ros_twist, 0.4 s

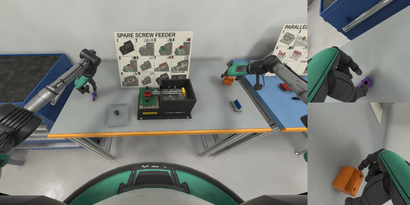R 627 -479 943, 47 -32 -82, 40 91 -12, 42, tips 15 7 125, 15 86 126, 6 44 75, -10 40 66, -21 39 59. L 523 360 939, 2 -8 -100, 20 -98 8, 11, tips 15 -28 124, 15 -66 126, 6 -43 74, -10 -40 66, -21 -39 60. Base. Head 0 52. Camera 86 0 1413, 59 0 -80, 0 -100 0

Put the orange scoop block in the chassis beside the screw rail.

right_twist: {linear: {x: 0.000, y: 0.000, z: 0.000}, angular: {x: 0.00, y: 0.00, z: 0.00}}
right_gripper: {position: 0.035}
right_thumb: {thumb_x: 0.000, thumb_y: 0.015, thumb_z: 0.000}
right_index: {index_x: 0.000, index_y: -0.015, index_z: 0.000}
right_middle: {middle_x: 0.000, middle_y: 0.000, middle_z: 0.000}
right_ring: {ring_x: 0.000, ring_y: 0.000, ring_z: 0.000}
right_little: {little_x: 0.000, little_y: 0.000, little_z: 0.000}
left_twist: {linear: {x: 0.000, y: 0.000, z: 0.000}, angular: {x: 0.00, y: 0.00, z: 0.00}}
left_gripper: {position: 0.011}
left_thumb: {thumb_x: 0.000, thumb_y: 0.000, thumb_z: 0.000}
left_index: {index_x: 0.000, index_y: 0.000, index_z: 0.000}
left_middle: {middle_x: 0.000, middle_y: 0.000, middle_z: 0.000}
left_ring: {ring_x: 0.000, ring_y: 0.000, ring_z: 0.000}
left_little: {little_x: 0.000, little_y: 0.000, little_z: 0.000}
cmd_vel: {linear: {x: 0.000, y: 0.000}, angular: {z: 0.000}}
head: {pan: 0.00, tilt: 0.00}
